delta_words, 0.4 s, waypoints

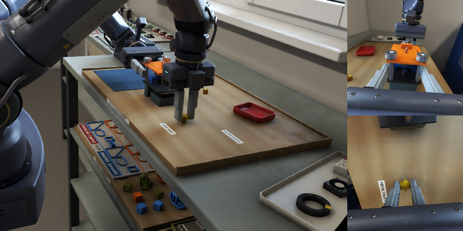R 55 369 893, 0 100 0, 89 0 46, 21. L -22 324 1070, 45 13 -88, -89 0 -46, 65. Camera 405, 3 39 92, 100 -8 0

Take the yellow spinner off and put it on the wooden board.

R right 0 tipaway 0 open 11 L down 2 tipaway 0 close 10
